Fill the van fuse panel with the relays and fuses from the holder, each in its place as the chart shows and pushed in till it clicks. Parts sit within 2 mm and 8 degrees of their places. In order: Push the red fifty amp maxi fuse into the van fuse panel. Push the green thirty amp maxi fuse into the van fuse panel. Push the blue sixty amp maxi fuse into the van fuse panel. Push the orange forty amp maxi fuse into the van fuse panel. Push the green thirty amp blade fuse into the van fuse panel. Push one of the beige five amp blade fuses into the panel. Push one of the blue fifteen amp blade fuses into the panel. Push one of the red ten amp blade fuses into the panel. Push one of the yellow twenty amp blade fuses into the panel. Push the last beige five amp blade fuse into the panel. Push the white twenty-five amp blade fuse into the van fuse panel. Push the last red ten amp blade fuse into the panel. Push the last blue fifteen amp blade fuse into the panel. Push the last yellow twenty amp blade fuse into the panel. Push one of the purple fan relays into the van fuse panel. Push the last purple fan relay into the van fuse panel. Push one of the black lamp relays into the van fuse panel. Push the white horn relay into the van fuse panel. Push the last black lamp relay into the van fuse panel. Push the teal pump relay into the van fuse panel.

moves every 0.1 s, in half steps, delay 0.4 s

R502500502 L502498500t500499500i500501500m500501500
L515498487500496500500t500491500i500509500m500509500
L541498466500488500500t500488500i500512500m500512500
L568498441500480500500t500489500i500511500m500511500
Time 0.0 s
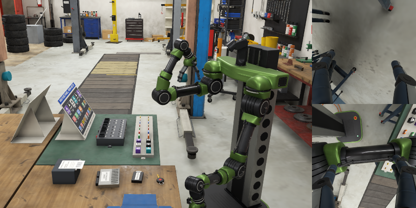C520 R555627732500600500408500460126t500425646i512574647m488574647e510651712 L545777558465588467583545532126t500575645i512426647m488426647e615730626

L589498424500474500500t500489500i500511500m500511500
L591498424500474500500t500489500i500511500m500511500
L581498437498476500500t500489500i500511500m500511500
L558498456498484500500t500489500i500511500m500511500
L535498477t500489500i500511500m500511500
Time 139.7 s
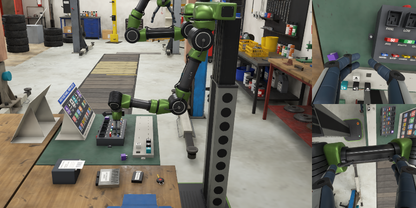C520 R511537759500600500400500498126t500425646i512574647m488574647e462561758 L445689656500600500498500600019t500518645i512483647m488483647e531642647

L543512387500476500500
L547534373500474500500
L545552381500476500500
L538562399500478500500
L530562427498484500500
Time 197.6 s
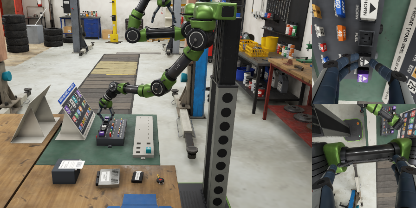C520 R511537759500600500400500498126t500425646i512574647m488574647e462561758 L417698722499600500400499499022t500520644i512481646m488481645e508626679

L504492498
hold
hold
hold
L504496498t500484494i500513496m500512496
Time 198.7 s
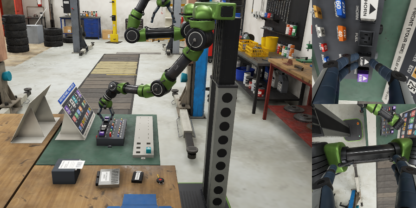C520 R511537759500600500400500498126t500425646i512574647m488574647e462560758 L417697722500600499400500499023t500520645i512481646m488481646e509627678

L513476468507508542500t500503500i500497500
L515482460503512546500
L517486456501514548500
L519490450497516548500t500501500i500499500m500499500
L523492449495518548500
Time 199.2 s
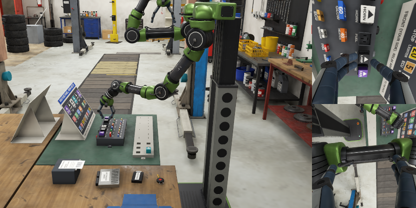C520 R511537760500600500400500498126t500425646i512574647m488574647e462561758 L418692720490599503401490500030t500524645i512477646m488477646e516632675

L525494445493520546500t500501501m500499501
L527496443491522544500
L529498439489526542500
L531500439487528540500
L535502437485528536500
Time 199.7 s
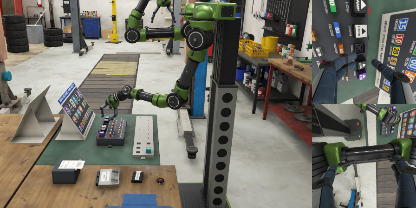C520 R511537759500600500400500498126t500425646i512574647m488574647e462561758 L420689712459591505409459510035t500526645i512474646m488475646e534641663

L537502437483528532500
L539504437481530528500
L541502437481530526500
L543504437482530522500
L545502437480530518500
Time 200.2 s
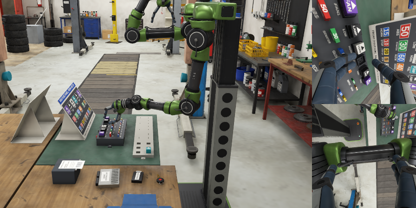C520 R511537759500600500400500498126t500425646i512574647m488574647e462561758 L425688700436576509428436528036t500527646i512474646m488474647e551645653

L549504437480530514500
L553506435478530510500
L562508429476532505500
L568508423472534501500
L576510420468534497500
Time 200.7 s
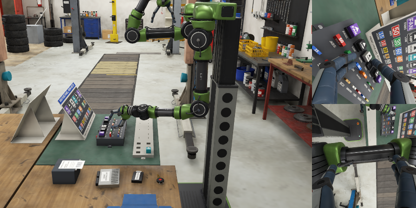C520 R511537759500600500400500498126t500425646i512574647m488574647e462561758 L433689687426565514448431550036t500527646i512474646m488474647e565645647

L580510420466534491500
L584510422466532485500
L584510426466532479500
L582510430469530475500
L579512434469528471500
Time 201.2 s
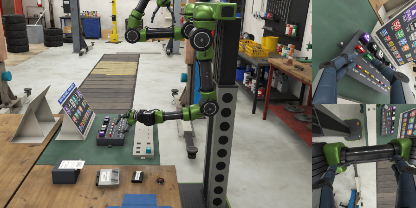C520 R511537759500600500400500498126t500425646i512574647m488574647e462561758 L445690673427565520465440572036t500527646i512474646m488474647e576644649

L577512436469526469500
L575510440471524467500
L573510442471522465500
L571510446473522463500
L569510450475522461500
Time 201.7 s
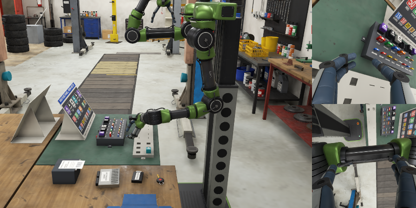C520 R511537759500600500400500498126t500425646i512574647m488574647e462561758 L462693657440578518477462590036t500527646i512474646m488474647e581642657

L565512453477520459500
L557512459481518462500
L551512465483516464500
L543512471489512470500
L535512477491510474500
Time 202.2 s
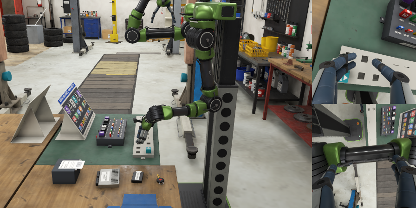C520 R511537759500600500400500498126t500425646i512574647m488574647e462561758 L478696646463593509487485598036t500527646i512474646m488474647e579643659

L524518483494508480500
L516522490496506484500
L510526494
L506524498
L504518500
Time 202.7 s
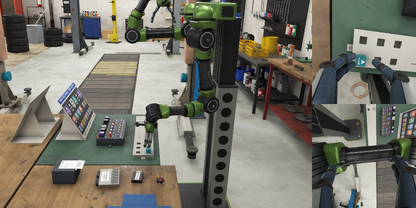C520 R511537759500600500400500498126t500425646i512574647m488574647e462561758 L489699638487599501495498600036t500527646i512474646m488474647e575644658

hold
hold
hold
hold
hold
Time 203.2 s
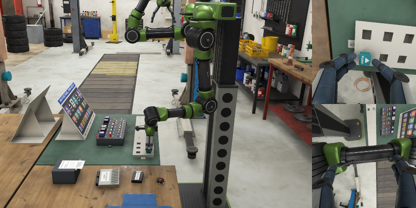C520 R511537759500600500400500498126t500425646i512574647m488574647e462561758 L491704637494600500498500600036t500527646i512474646m488474647e573644657

hold
L500500502
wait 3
L502502500t500495500i500504500m500505500
L502504500t500494500i500505500m500506500
L502504500t500494500
Lt500495500i500505500m500506500
Lt500499499i500501500m500501499
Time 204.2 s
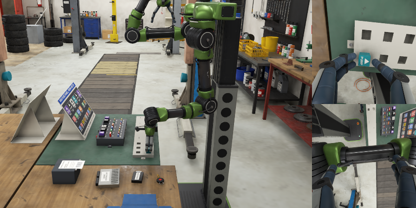C520 R511537759500600500400500498126t500425646i512574647m488574647e462561758 L491704637494600500498500600036t500527646i512474646m488474647e573644656

L500498500t500491496i500506498m500507497
L498482502500498504500t500484493i500511496m500513495
L494466506500496508500t500481492i500513495m500515495
L480458514504492520500t500481492i500515494m500516494
L465460523507488530500t500480492i500516494m500518494
L451466529513484538500i500517494
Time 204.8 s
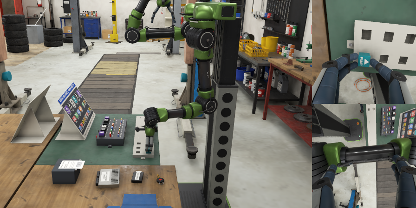C520 R511537759500600500400500498126t500425646i512574647m488574647e462561758 L491705637494600500498500600025t500521645i512479647m488479647e573644656

L443472535517482542500
L439476537519480544500
L437480539521478542500
L435482543523476541500
L433482545525476541500
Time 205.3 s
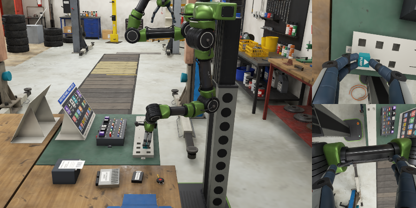C520 R511537759500600500400500498126t500425646i512574647m488574647e462561758 L486698640480598502492496600022t500519644i512480646m488480646e576643658

L429484548525474539500
L427484550527474537500
L425484554529472535500
L423484558531470533500
L423486562531468529500
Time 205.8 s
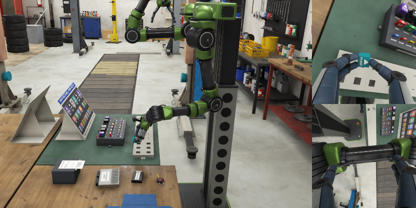C520 R511537759500600500400500498126t500425646i512574647m488574647e462561758 L471694648452587511481478595022t500519644i512480646m488480646e581642659

L421486564532466523500
L422486568532464517500
L422486570532462513500
L433488567528464507500
L441490563526466501500
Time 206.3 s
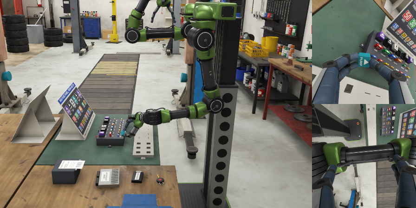C520 R511537759500600500400500498126t500425646i512574647m488574647e462561758 L455690660431571515470454584022t500519644i512480646m488480646e582642654

L449492557522470496500
L455492555522470492500
L457492555520470488500
L459490555518470486500
L461492553518470482500
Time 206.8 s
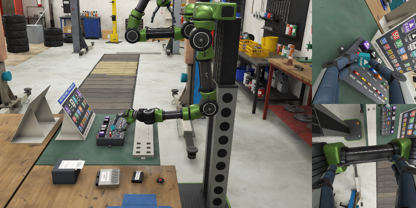C520 R511537759500600500400500498126t500425646i512574647m488574647e462561758 L439688673422562509456436563022t500519644i512480646m488480646e574644648

L465492553518470478500
L467494553519472474500
L469494553517472470500t500481493i500516494
L471496553517472466500
L473496553515474462500
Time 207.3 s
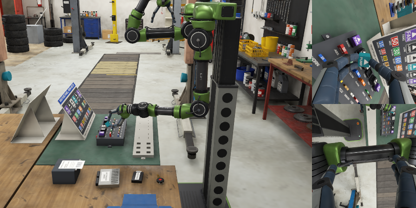C520 R511537759500600500400500498126t500425646i512574647m488574647e462561758 L430686684426567502439432542022t500519644i512480646m488480646e562645648

L477498551513476460500
L479498550513478458500
L481500544511480460500
L485500540509484460500t500482493
L487500532505488464500
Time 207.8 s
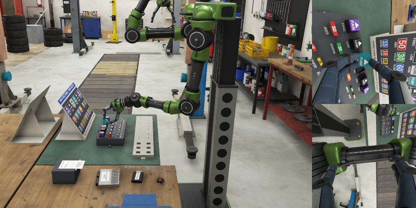C520 R511537759500600500400500498126t500425646i512574647m488574647e462561758 L423686694442581498420443519022t500519644i512480646m488480646e547645654

L491500528503490466500
L493502524503492470500
L494504520501494472500
L494506516501494474500
L496506514499496476500
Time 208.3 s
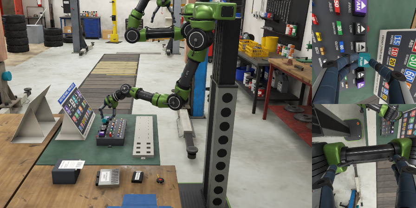C520 R511537759500600500400500498126t500425646i512574647m488574647e462561758 L419687703467594497406467504022t500519644i512480646m488480646e531641663

L496506510498496478500
L498508510498496480500
L498510506498498484500
L500512506498498486500t500483494m500517494
L500516502498500490500
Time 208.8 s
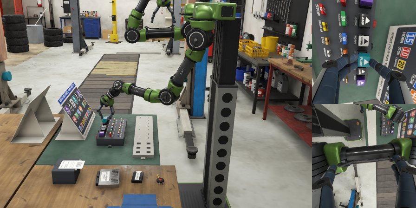C520 R511537759500600500400500498126t500425646i512574647m488574647e462561758 L418688708487599497401487499022t500519644i512480646m488480646e520635669

L502518500
L502514500m500516494
hold
hold
hold
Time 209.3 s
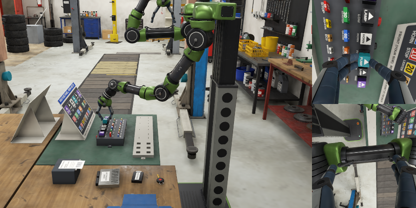C520 R511537759500600500400500498126t500425646i512574647m488574647e462561758 L418691709499600495400499498022t500520645i512480646m488480646e513631673

hold
hold
L502498498
L502498496
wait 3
L502500498
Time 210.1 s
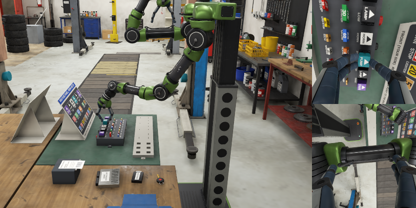C520 R511537759500600500400500498126t500425646i512574647m488574647e462561758 L418693709500600495400500498022t500520645i512480646m488480646e512631673

L500506500
L500514500
L500522500
L502526498
L504526498
L506526498
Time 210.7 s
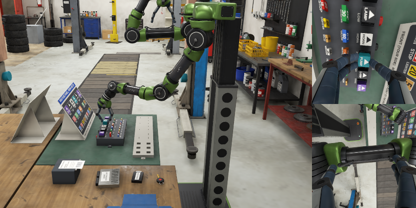C520 R511537759500600500400500498126t500425646i512574647m488574647e462561758 L418694709500600495400500498022t500520645i512480646m488480646e512631673

L506528498
hold
L504520496
L504510496t500479491i500514496
L504504496
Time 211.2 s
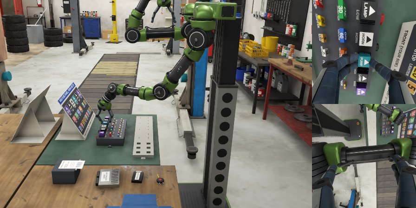C520 R511537759500600500400500498126t500425646i512574647m488574647e462561758 L418697709499600495400499498022t500520645i512481645m488481646e512630673

L504498498
L504494498i500515495m500517494
L504492498t500479491i500516495
hold
hold
hold
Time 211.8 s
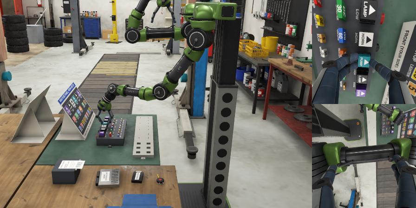C520 R511537759500600500400500498126t500425646i512574647m488574647e462561758 L417698709500600495400500498022t500520644i512480645m488481646e512630673

L502496498t500489496i500508497m500509497
Lt500499500i500501500m500501500
L502486498t500502500i500499500m500499500
L504474494t500503500i500497500m500497500
L514456478500498500500t500503500i500496500m500496500
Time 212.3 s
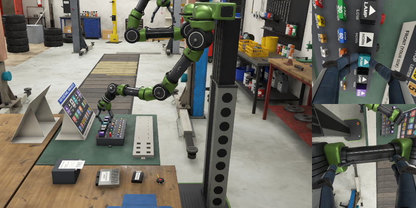C520 R511537759500600500400500498126t500425646i512574647m488574647e461561758 L418697709500600495400500498022t500520644i512480646m488480646e512630673

L529446455500496500500t500505500i500495500m500494500
L546444427500494500500t500505500i500495500
L558450405500494500500t500504500
L566460391498492500500t500503500m500498500
L571468386498492498500
